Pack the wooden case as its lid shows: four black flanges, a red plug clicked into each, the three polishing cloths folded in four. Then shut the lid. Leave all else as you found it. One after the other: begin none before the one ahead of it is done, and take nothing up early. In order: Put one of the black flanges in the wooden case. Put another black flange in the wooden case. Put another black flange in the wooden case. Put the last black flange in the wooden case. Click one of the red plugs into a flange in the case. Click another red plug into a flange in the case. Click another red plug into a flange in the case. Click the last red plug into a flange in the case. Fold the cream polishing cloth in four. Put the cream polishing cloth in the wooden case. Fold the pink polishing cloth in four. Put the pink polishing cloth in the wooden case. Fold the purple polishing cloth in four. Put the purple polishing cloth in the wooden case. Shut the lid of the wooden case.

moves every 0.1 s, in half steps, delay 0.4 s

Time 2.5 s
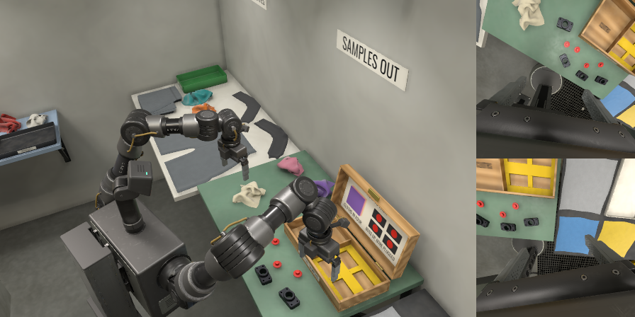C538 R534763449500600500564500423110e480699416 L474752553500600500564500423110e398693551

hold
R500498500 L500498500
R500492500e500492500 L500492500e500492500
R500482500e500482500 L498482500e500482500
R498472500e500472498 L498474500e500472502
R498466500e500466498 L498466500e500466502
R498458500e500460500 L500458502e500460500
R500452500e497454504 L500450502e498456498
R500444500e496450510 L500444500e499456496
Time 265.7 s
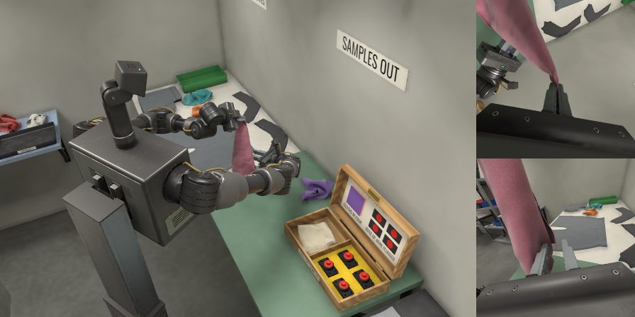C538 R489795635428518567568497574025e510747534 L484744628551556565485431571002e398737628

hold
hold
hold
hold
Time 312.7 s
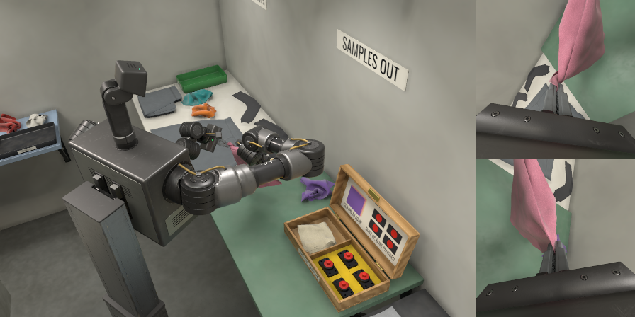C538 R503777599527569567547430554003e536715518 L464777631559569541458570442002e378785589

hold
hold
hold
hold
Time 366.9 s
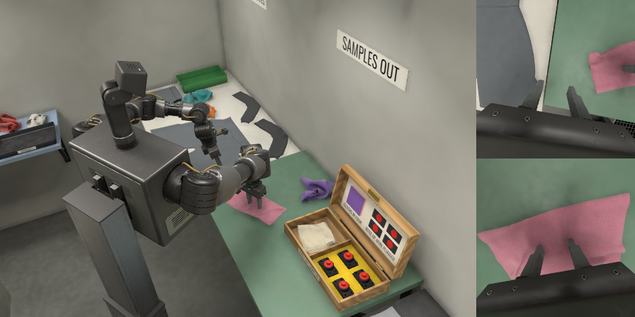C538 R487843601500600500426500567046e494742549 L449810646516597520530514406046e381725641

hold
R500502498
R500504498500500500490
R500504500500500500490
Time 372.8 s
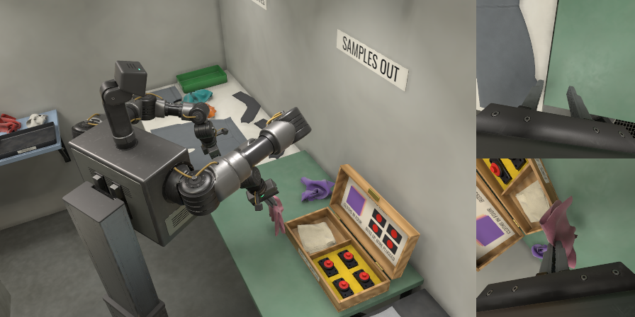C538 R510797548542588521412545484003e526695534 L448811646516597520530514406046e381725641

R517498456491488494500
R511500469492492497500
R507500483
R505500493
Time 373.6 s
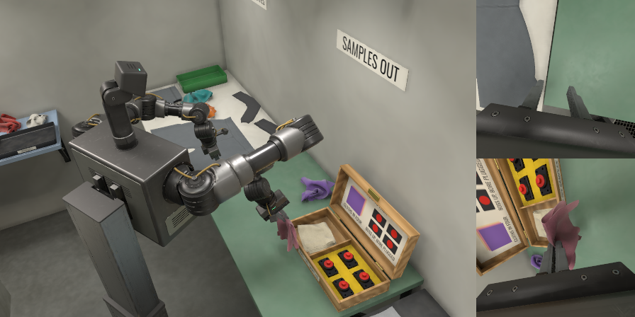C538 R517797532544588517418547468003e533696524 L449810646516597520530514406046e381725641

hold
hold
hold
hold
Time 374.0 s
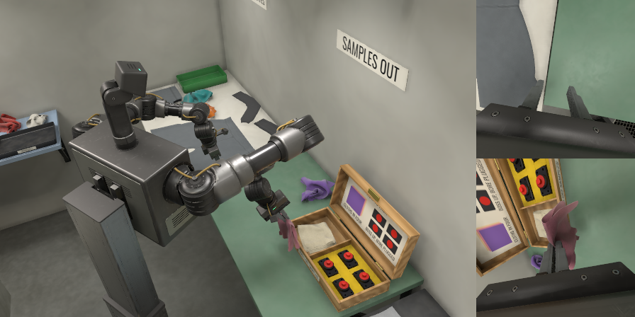C538 R517797532544588517418547468003e533696524 L449810646516597520530514406046e381725641

hold
hold
hold
hold
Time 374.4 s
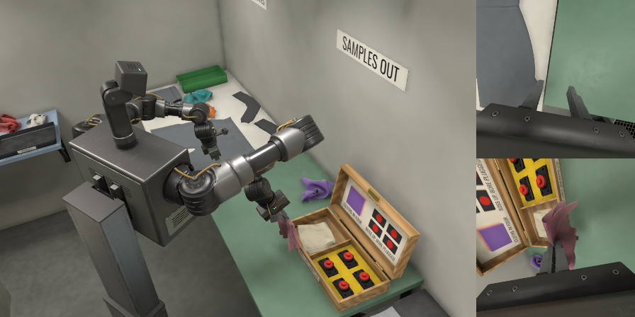C538 R517797532544588517418547468003e533696524 L449810646516597520530514406046e381725641

R502504498500498500500
R504508501
R508516501497500504500
R512522504497500506500
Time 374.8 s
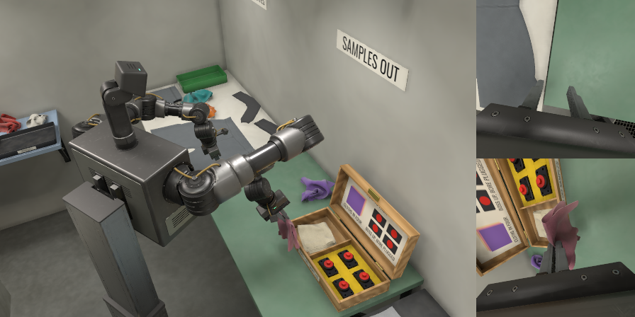C538 R517797532544588517418547468003e533696524 L449810646516597520530514406046e381725641

R515530505497500506500
R519536505499498508500
R523536506499498508500e536540421
R529530509497500508500e534544418
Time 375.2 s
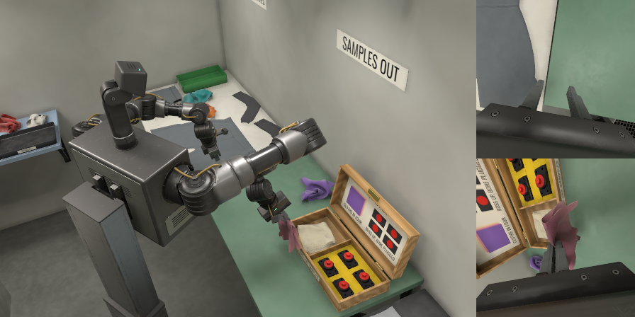C538 R519800533542589516417545467003e536698519 L449810646516597520530514406046e381725641

R531526509496500510500e529536422
R533520512498500510500e519522434
R533518512498500510500
R534516514497500508500
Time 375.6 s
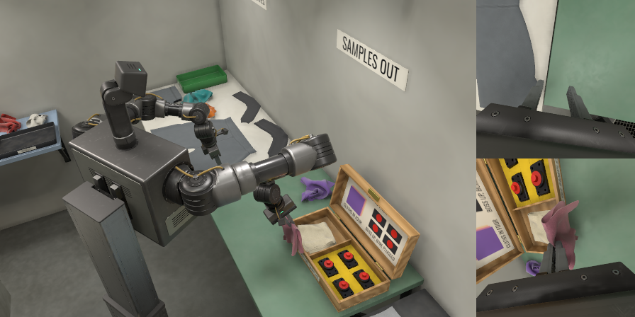C538 R524807534537592514415540466003e543706505 L449810646516597520530514406046e381725641

R533518512497498508500
R532518513496498510500
R531518511496500510500
R531518511496500510500
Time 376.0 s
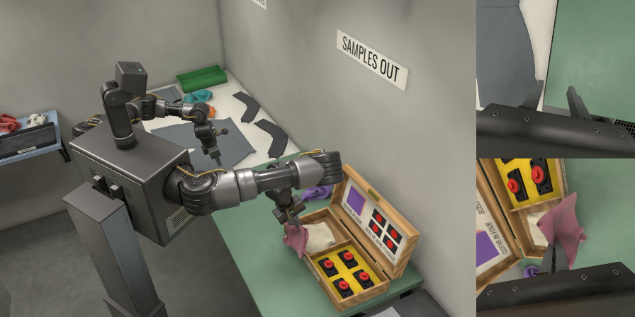C538 R531811537531594512412534466003e546709495 L449810646516597520530514406046e381725641

R529518511499500508500
R529518511499500508500
R527518511497500508500
R527520511497500508500
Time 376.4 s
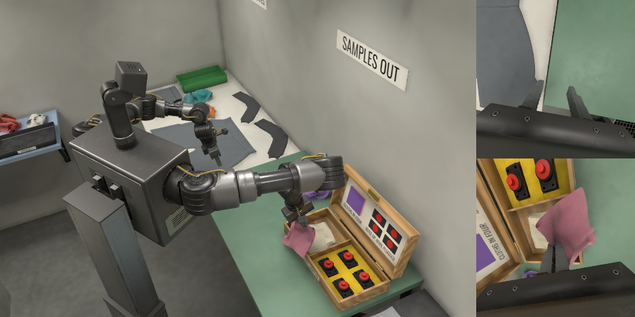C538 R537815539525596509411527464003e546710492 L449810646516597520530514406046e381725641

R526520512497500508500
R529518511497500508500
R527518511497500508500
R527520511497500508500
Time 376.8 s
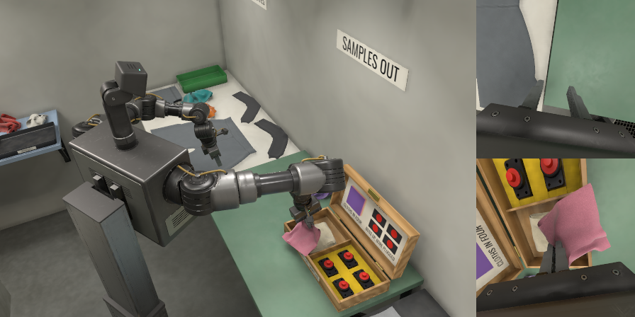C538 R543819541520598507409521464003e546712492 L449810646516597520530514406046e381725641

R525520510497500508500
R525518510499500508500
R523518508498500510500
R521520508496500510500
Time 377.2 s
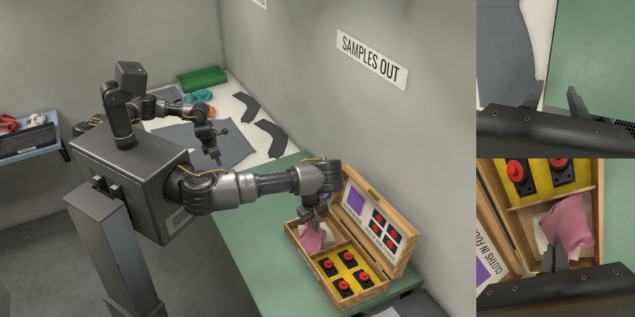C538 R550824544514599505408514464003e545714494 L449810646516597520530514406046e381725641

R519520507496500510500
R517518507497500508500
R517518505497500508500
R515518507496500510500
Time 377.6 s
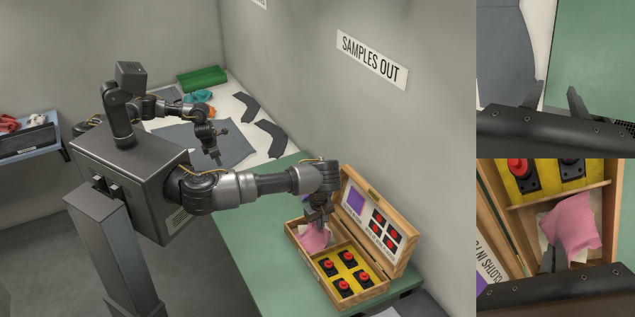C538 R554828545508600503407508464003e544717498 L449810646516597520530514406046e381725641

R515518507496500510500
R515518507497500508500
R513516504497500506500
R510512504497500506500
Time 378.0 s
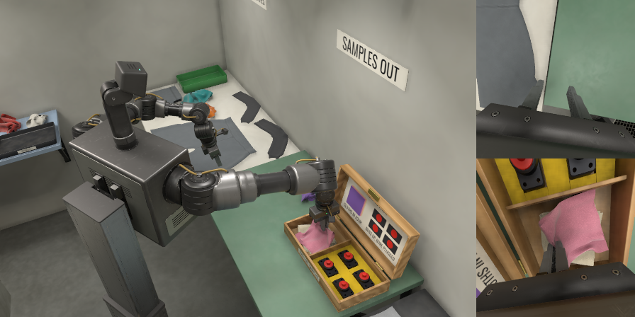C538 R557832547502600500407502463003e542721503 L449810646516597520530514406046e381725641

R506508501
R504504503
hold
hold
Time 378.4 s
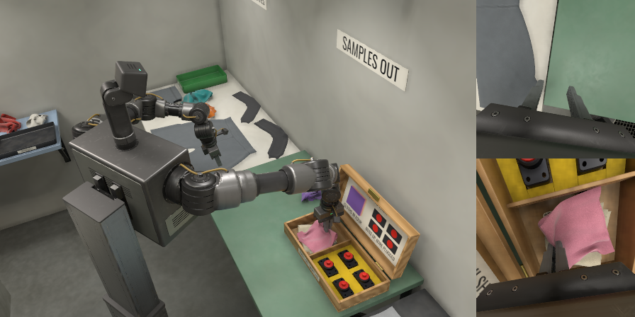C538 R560835548496600498407496463003e539725508 L449810646516597520530514406046e381725641

hold
R500500500500500502500
R502498500500500502510
R502500500500500502504
R502498500500500500504
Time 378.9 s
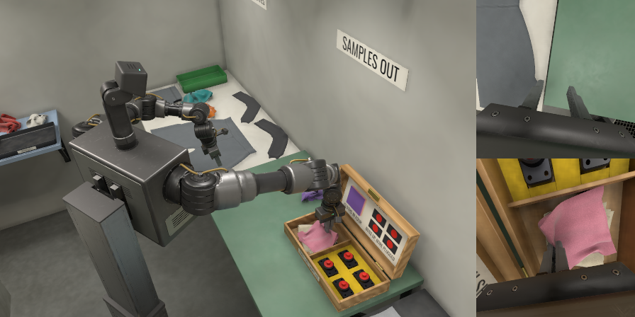C538 R561836548496600498407496463003e538726509 L449810646516597520530514406046e381725641

R504500501
R506498501500500500509
R506498503
R506498503500500500508
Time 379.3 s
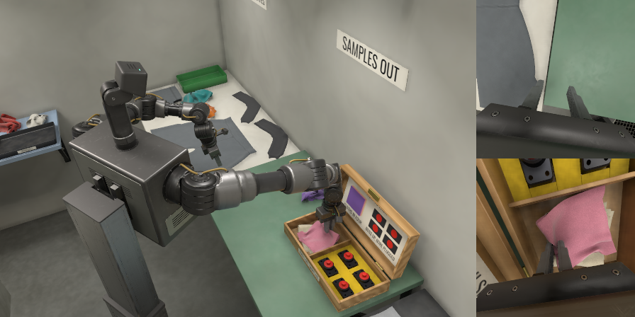C538 R561836548495600498407495464008e537726510 L449810646516597520530514406046e381725641

R508498503
R508496501
R506490501
R506484501500500500503
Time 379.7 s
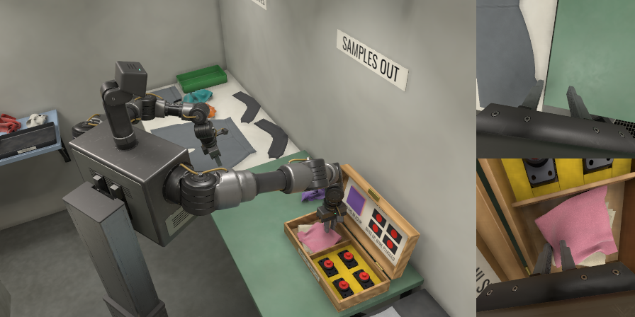C538 R562835549495600498407495464025e537726511 L449810646516597520530514406046e381725641

R504480501
R500476500
R496468501502500498500
R493460503503500494500
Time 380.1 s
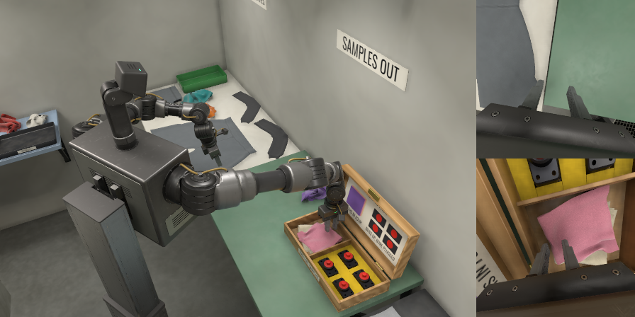C538 R564834549495600498407495464028e537725511 L449810646516597520530514406046e381725641

R491456503503500492500
R490456500503500492500
R492462499503500494500
R492470501503500494500
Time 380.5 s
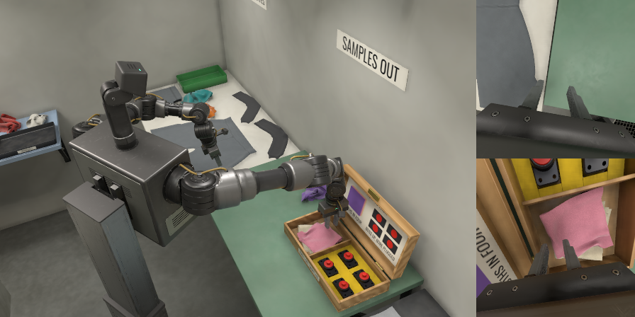C538 R563827550497600499407497464028e540720508 L449811646516597520530514406046e381725641

R495482503501500496500
R498490502
R498494500
R498498500500500500500
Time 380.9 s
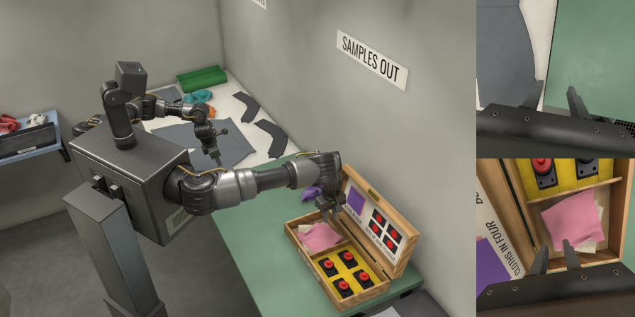C538 R562819550502600501407502463028e543713502 L449810646516597520530514406046e381725641

hold
R500500500
hold
R498498502500502500503
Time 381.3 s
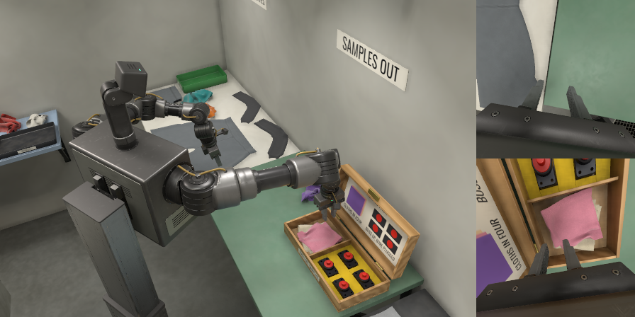C538 R561818550503600501407503464028e543712502 L449810646516597520530514406046e381725641

R495498505500504500500
R489498514502508500500
R484498524504512499500
R476496533504518499506
R468492543506524499500
R463492551506530499508
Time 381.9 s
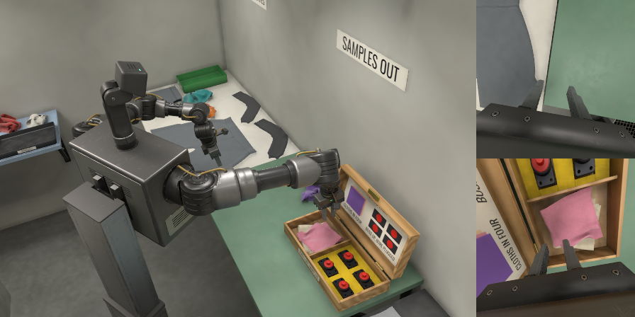C538 R561818551503600501406503465028e543712502 L449810646516597520530514406046e381725641

R461492554507532497500
R460494556507532497503
R462496557508532499500
R466500555508532499500
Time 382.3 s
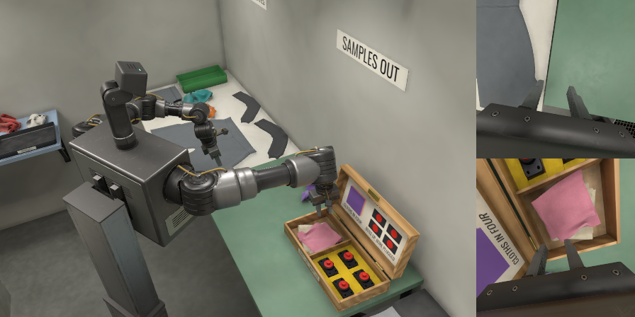C538 R555817558504600505402505480036e542713506 L449810646516597520530514406046e381725641

R473504554508532499500
R477512553508532501500
R484516550506532501500
R486520550506532501503
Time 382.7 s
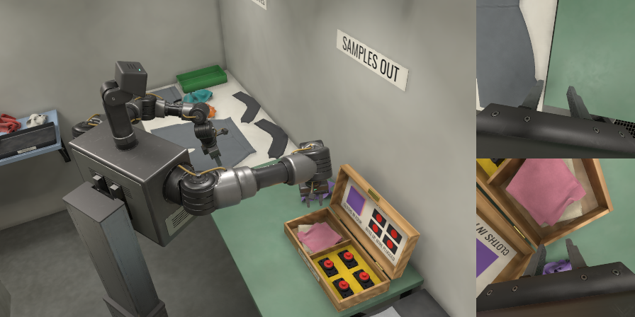C538 R548816570506599508400506503039e539716512 L449810646516597520530514406046e381725641

R489522551508532501500
R492524549508532501500
R492524549508532501500
R492522549508532499500
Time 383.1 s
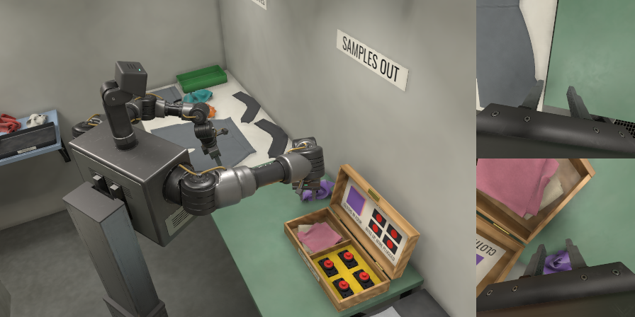C538 R543818581508599511404505526039e533721520 L449810646516597520530514406046e381725641

R492522547506532499500
R493520541506528501500
R494516534506522501500
R496510524504516501500
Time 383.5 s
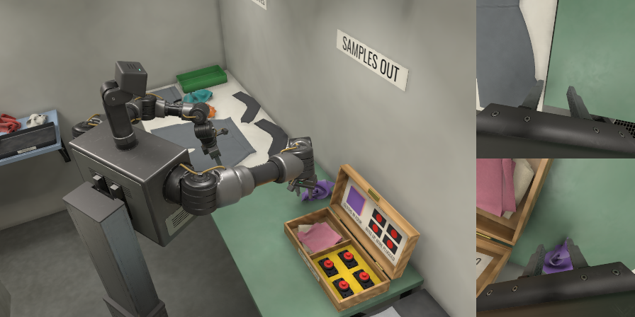C538 R542823591510598514412502548042e526727529 L449810646516597520530514406046e381725641

R497508516502510500500
R498504510502506498500
hold
hold
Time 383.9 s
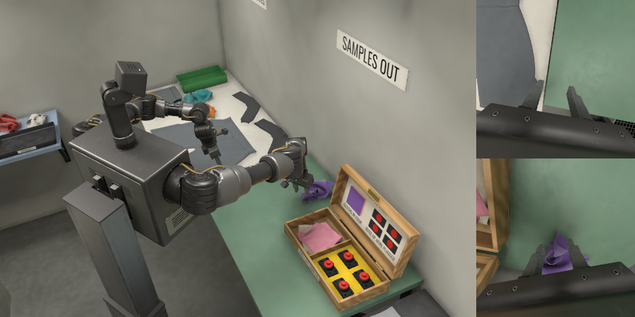C538 R540827599512598516423499563042e519731535 L449811646516597520530514406046e381725641

hold
R502504500
R502510500
R502520502
